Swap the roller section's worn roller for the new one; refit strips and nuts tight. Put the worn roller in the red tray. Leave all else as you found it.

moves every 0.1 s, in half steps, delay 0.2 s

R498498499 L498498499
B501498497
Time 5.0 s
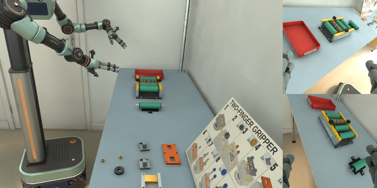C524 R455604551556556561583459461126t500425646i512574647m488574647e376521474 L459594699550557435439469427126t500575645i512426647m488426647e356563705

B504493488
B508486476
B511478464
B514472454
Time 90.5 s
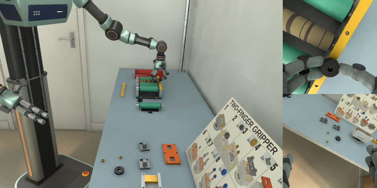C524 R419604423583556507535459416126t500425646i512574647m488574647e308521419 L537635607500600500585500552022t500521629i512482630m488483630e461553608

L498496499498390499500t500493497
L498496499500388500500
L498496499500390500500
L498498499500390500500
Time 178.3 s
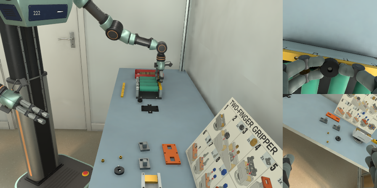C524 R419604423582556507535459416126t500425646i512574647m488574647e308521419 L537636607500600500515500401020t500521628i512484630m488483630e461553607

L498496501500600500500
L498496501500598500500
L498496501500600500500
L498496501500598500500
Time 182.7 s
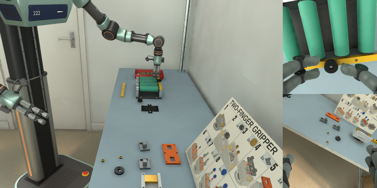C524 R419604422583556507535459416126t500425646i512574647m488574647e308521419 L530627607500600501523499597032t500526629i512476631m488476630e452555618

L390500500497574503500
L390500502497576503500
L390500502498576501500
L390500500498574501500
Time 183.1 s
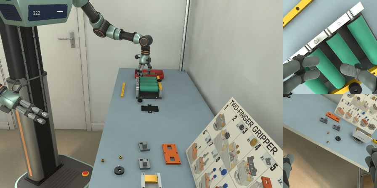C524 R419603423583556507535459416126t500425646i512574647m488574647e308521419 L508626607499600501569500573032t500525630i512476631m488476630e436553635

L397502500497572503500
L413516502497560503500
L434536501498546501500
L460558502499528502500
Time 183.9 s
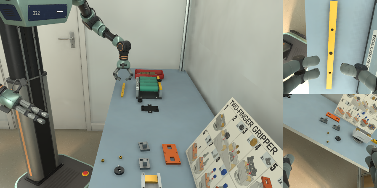C524 R419603423583556507535459416126t500425646i512574647m488574647e308521419 L475638607497600500600503501032t500525630i512476631m488476630e416547646

hold
L499498502
hold
hold
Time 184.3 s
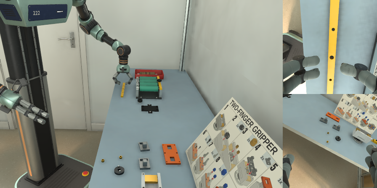C524 R419603423583556507535459416126t500425646i512574647m488574647e308521419 L474643607497600500600503501032t500525630i512476631m488476630e414551642

hold
L500512500t500498499i500502499m500501500
L501526498t500492497i500506498m500506498
L501538498t500497499i500502500m500502500
L502544501501500498500t500492497i500506498m500506498
L500540500t500501500i500501500m500501500
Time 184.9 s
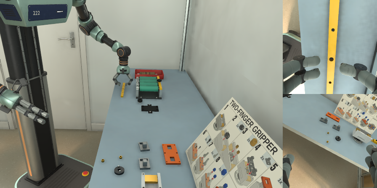C524 R419603423583556507535459416126t500425646i512574647m488574647e308521419 L475646606497600500600503501028t500523629i512478630m488478630e413554640

L498524499t500495498i500506498m500505498
L498510499t500504503i500498502m500498502
hold
hold
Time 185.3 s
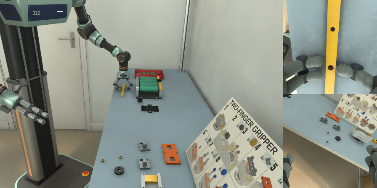C524 R419603422583556507535459416126t500425646i512574647m488574647e308521419 L475654606497600500600503501020t500519627i512482629m488482629e412559634

Lt500496501i500504500m500504500
Li500505500m500505500
L498500501t500495500i500505500m500505500
Lt500497500i500505500m500505500
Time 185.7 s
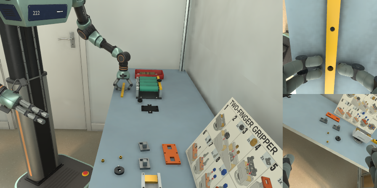C524 R419603423583556507535459416126t500425646i512574647m488574647e308521419 L475654606498600500600502501022t500520629i512481631m488481631e412559634

Lt500502500i500505500m500505500
Lt500501500i500501500m500501500
L499500502t500498498i500502498m500502498
Lt500493496i500503497m500503497
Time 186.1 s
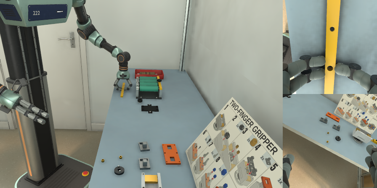C524 R419603422583556507535459416126t500425646i512574647m488574647e308521419 L475654606498600500600502501013t500516629i512486631m488486631e412559634

Lt500493496i500504497m500504497
L500498500t500493497i500506498m500505498
L500490500
L498478499
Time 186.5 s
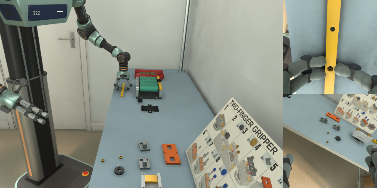C524 R419603423583556507535459416126t500425646i512574647m488574647e308521419 L475655606497600500600503501012t500515628i512487630m488487630e412559634

L498458501t500493497m500506497
L499438502i500506497
L501416502
L504402501
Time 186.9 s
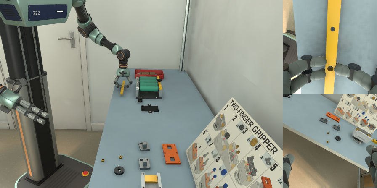C524 R419603422583556507535459416126t500425646i512574647m488574647e308521419 L475648606498600500600502501011t500515628i512487630m488487630e412556637

L518414501
L542436499
L575464499
L595488500
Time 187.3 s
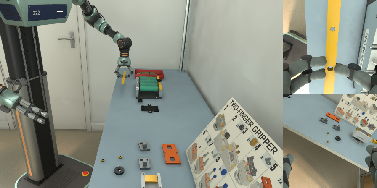C524 R419603423583556507535459416126t500425646i512574647m488574647e308521419 L478630606498600500600502501011t500515629i512487630m488487630e420540650

L589504501
L566512499
L535520499
L512524501
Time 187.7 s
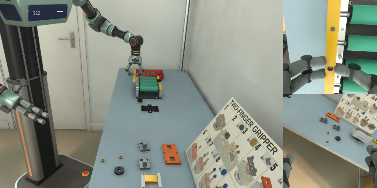C524 R419604423582556507535459416126t500425646i512574647m488574647e308521419 L496628606497600500600503501011t500515629i512487630m488487630e429547643

L502516501
hold
hold
hold
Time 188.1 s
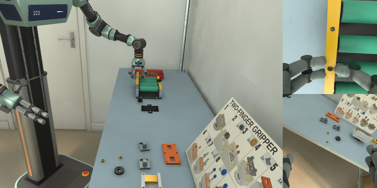C524 R419603423583556507535459416126t500425646i512574647m488574647e308521419 L499632606497600500600503501011t500515629i512487630m488487630e430553637

hold
L498504501
L498508501502498501500
L500510500
L500508500
L498510499
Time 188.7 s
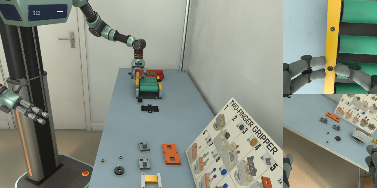C524 R419603423583556507535459416126t500425646i512574647m488574647e308521419 L499633606497600501600503501011t500515629i512487630m488487630e430554636

L498510501
L498510501
L498510499
L498510499
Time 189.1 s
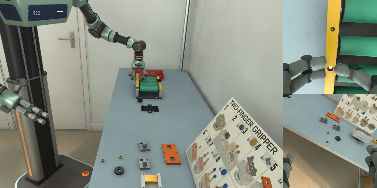C524 R419603423583556507535459416126t500425646i512574647m488574647e308521419 L500635606497600501600503502011t500515629i512487630m488487630e430556634

L498508501
L499508502
L500510500
L498508499
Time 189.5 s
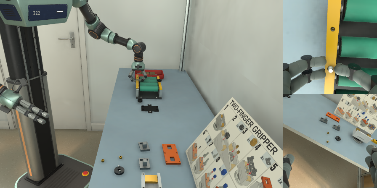C524 R419603423583556507535459416126t500425646i512574647m488574647e308521419 L499638606497600501600503502011t500515629i512487630m488487630e430557632

hold
hold
Lt500495497m500505498
L499500502t500498499i500502499m500502499
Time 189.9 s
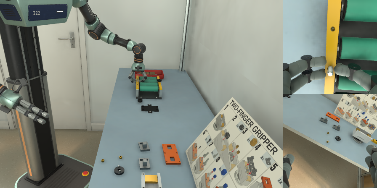C524 R419603423583556507535459416126t500425646i512574647m488574647e308521419 L499640606497600501600503502011t500515629i512487630m488487630e430558631

Lt500501500i500499500m500499500
L500498500t500502500i500498500m500498500
L500490500t500503500i500497500m500497500
L498476499t500504500i500496500m500496500
L498456501t500510500i500489500m500490500
L499444498500492500500
L500450485502468499500t500506501m500493500
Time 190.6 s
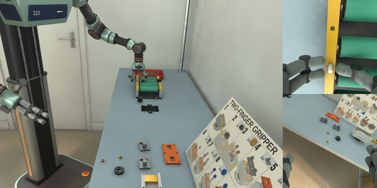C524 R419604422583556507535459416126t500425646i512574647m488574647e308521419 L500637606497600501600503502018t500519629i512484630m488484630e430557633

L501466471502440499500
L504482460501416498500
L506492452501400498500
L505498450502396499500
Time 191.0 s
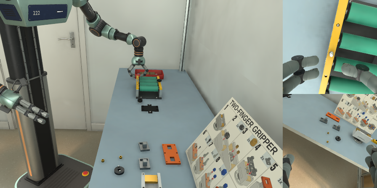C524 R419603423583556507535459416126t500425646i512574647m488574647e308521419 L500627603498600502597502525035t500527629i512474631m488475630e431554636

L506498446501392498500
L505498448501394498500
L505498450501396498500
L503500449501394498500
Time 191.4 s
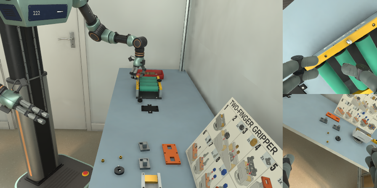C524 R419604422582556507535459416126t500425646i512574647m488574647e308521419 L501627592498600501552500586036t500527630i512474631m488474630e431561626

L503500449501392498500
L505498450501392498500
L505498450500396500500
L505500450500394500500
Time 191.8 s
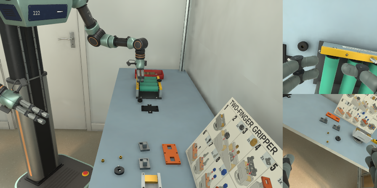C524 R419604422583556507535459416126t500425646i512574647m488574647e308521419 L503627580499600500475499597036t500527630i512474631m488474630e432567615

L504504452501396498500
L504514452501396498500
L504528453499404498500
L502548468499432498500
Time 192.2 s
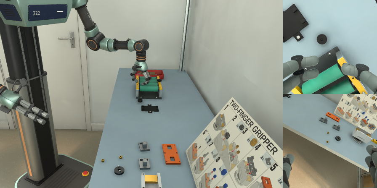C524 R419604422583556507535459416126t500425646i512574647m488574647e308521419 L504627569499600500414499551036t500527630i512474631m488474630e433571603

L502560486500462500500
L499554496500484500500
L500534500
L498516501
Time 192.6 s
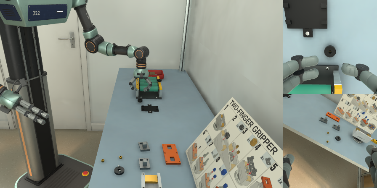C524 R419604422583556507535459416126t500425646i512574647m488574647e308521419 L505637562500600500400500500036t500527630i512474631m488474630e433572593

L499504502
hold
hold
L498510501
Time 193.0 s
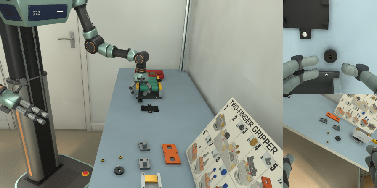C524 R419604422583556507535459416126t500425646i512574647m488574647e308521419 L505642561500600500400500499036t500527630i512474631m488474630e433573592

L498524501
L498538501
L498546501
L498538501
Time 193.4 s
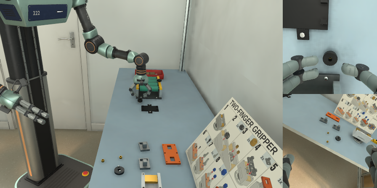C524 R419604422583556507535459416126t500425646i512574647m488574647e308521419 L505646561500600500400500499036t500527630i512474631m488474630e433573591

L498524501
L499510502
hold
hold
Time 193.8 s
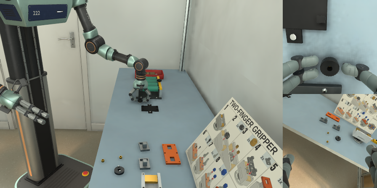C524 R419604422583556507535459416126t500425646i512574647m488574647e308521419 L505653561500600500400500499036t500527630i512474631m488474630e434572589

hold
Lt500493500i500505500m500505500
hold
Li500505500
Li500505500m500505500
Lt500499500i500505500
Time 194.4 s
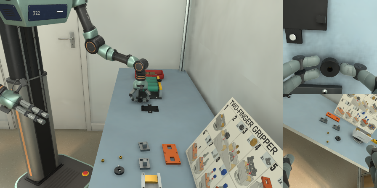C524 R419604422583556507535459416126t500425646i512574647m488574647e308521419 L505653561500600500400500499028t500523630i512477631m488478630e434572589

Lt500503500i500502500m500505500
Lt500500498i500501499m500501499
Lt500496497i500503498m500502499
Lt500492496i500505497m500503498
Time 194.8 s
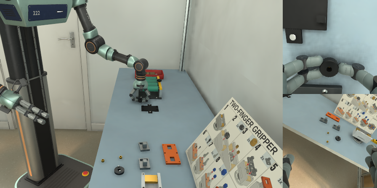C524 R419604422583556507535459416126t500425646i512574647m488574647e308521419 L505653561500600500400500499023t500522630i512481631m488481631e434572589

L498496499t500495498i500504499m500502499
L498490499t500494498i500506498m500505498
L499480502
L499460502
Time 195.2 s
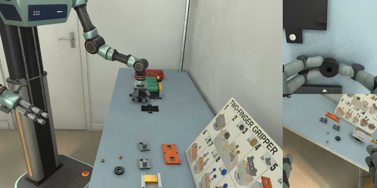C524 R419604422583556507535459416126t500425646i512574647m488574647e308521419 L505653561500600500400500499021t500520628i512482630m488482630e434572589

L499442502t500494498i500506498m500506498
L499422502t500493498
L498410506500496500500i500507498
L497420518500476500500t500493497
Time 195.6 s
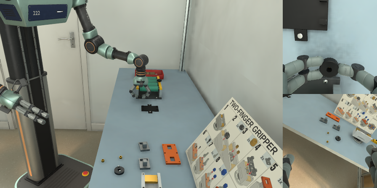C524 R419604422583556507535459416126t500425646i512574647m488574647e308521419 L505645561500600500400500499021t500520629i512482630m488482630e432573591

L494440531499454502500
L494466548499430502500
L494482563500408500500
L492494568500400500500
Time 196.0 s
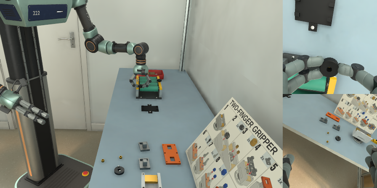C524 R419604422583556507535459416126t500425646i512574647m488574647e308521419 L504629564500600500402501482021t500520629i512482631m488482630e432572598

L493496566498398499500
L492498568498396499500
L491500568499396502500
L491500566499398502500
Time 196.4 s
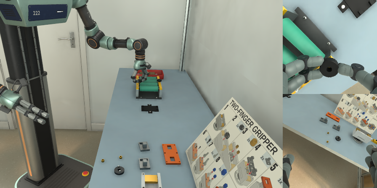C524 R419604422583556507535459416126t500425646i512574647m488574647e308521419 L503627578501600500438501422021t500520629i512482631m488482630e431568613

L493500564500400500500
L492498568500396500500
L491498568500396500500
L491502558500410500500
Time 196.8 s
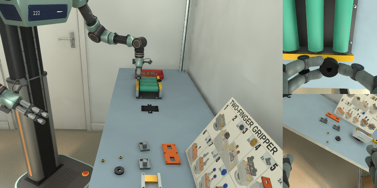C524 R419604422583556507535459416126t500425646i512574647m488574647e308521419 L502627592500600500509500400021t500520629i512482631m488482630e431560627

L494508548500426500500
L496514530500454500500
L496518514500478500500
L497514503500492500500
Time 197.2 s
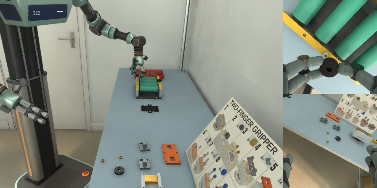C524 R419603423583556507535459416126t500425646i512574647m488574647e308521419 L500628605500600500570500429021t500520629i512482631m488482630e431551639

L500504500501498498500
hold
L498498501
hold
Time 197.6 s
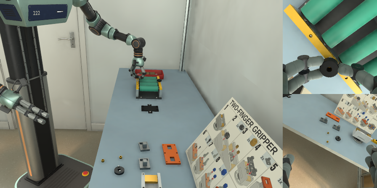C524 R419604422583556507535459416126t500425646i512574647m488574647e308521419 L500631606500600500577500436021t500520629i512482631m488482630e430552638

L498502499
L498508499500502500500
L498510499
L498510499500502500500
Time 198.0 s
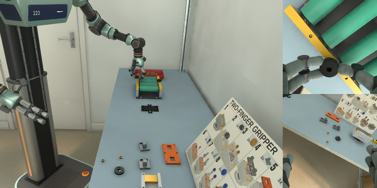C524 R419603423583556507535459416126t500425646i512574647m488574647e308521419 L500631606500600500577500436021t500520629i512482631m488482630e430552638

L500510500
L500510500
L498508499
L498504501
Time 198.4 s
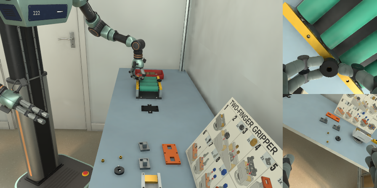C524 R419603423583556507535459416126t500425646i512574647m488574647e308521419 L500634606500600500576500435021t500520629i512482631m488482630e429554636

hold
hold
L498500501500502500500
L498500501500512500500
L498500501500548500500t500494498i500507496m500506497
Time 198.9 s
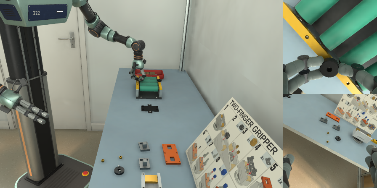C524 R419603422583556507535459416126t500425646i512574647m488574647e308521419 L500635606500600500576500435021t500520629i512482631m488483630e429555635

L498500499500588500500
L498500499500606500500
L498500499498610499500
L500500500498612499500
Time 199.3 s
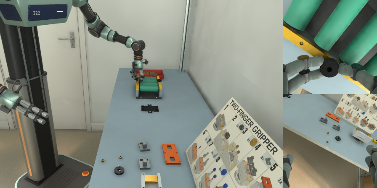C524 R419603423583556507535459416126t500425646i512574647m488574647e308521419 L500635606500600500549500413020t500520629i512483630m488483630e429555635

L500500500501610498500
L498500499501608498500
L500500500500612500500
L500500500500612500500
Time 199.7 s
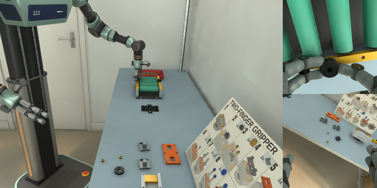C524 R419603423583556507535459416126t500425646i512574647m488574647e308521419 L500635606500600500469500405020t500520629i512483630m488483630e429555636

L500500500500612500500
L500500500500610500500
L500500500500610500500
L500500500501608498500
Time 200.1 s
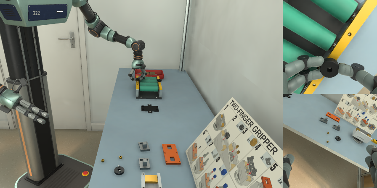C524 R419603423583556507535459416126t500425646i512574647m488574647e308521419 L500635606500600500409500459020t500520629i512483630m488483630e429555636

L498500499501610498500
L498500499500612500500
L498500499500612500500
L499500498500610500500
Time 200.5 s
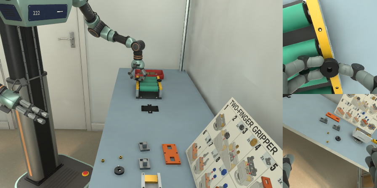C524 R419603423583556507535459416126t500425646i512574647m488574647e308521419 L500635606501600500408501539020t500520629i512483630m488483630e429555636

L499500498500610500500
L498500499500610500500
L498500499500610500500
L498500499501610498500
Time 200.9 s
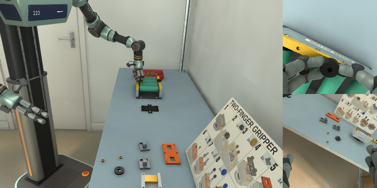C524 R419603423583556507535459416126t500425646i512574647m488574647e308521419 L500635606500600500467500595021t500521629i512483630m488483630e429555635

L498500499501610498500
L498500499500612500500
L498500499500612500500
L498500499500610500500
